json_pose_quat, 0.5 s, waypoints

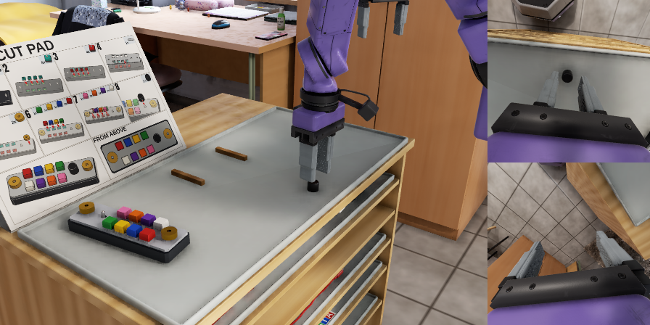R 500 -240 208, 0 0 -100, 50 87 0, 94. L 363 246 50, 0 0 -100, 3 100 0, 37. Base. Camera -89 970 469, 59 -68 -43, -76 -65 -1
{"right": {"position": [0.500, -0.240, 0.208], "rotation": [0.000, 0.259, 0.966, 0.001], "gripper": 0.094}, "left": {"position": [0.363, 0.246, 0.050], "rotation": [0.001, 0.013, 1.000, 0.001], "gripper": 0.037}, "base": [0.000, 0.000, 0.000]}

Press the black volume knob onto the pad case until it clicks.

{"right": {"position": [0.501, -0.240, 0.208], "rotation": [0.000, 0.257, 0.966, 0.001]}, "left": {"position": [0.367, 0.244, 0.023], "rotation": [0.002, 0.011, 1.000, -0.001]}, "base": [0.000, 0.000, 0.001]}
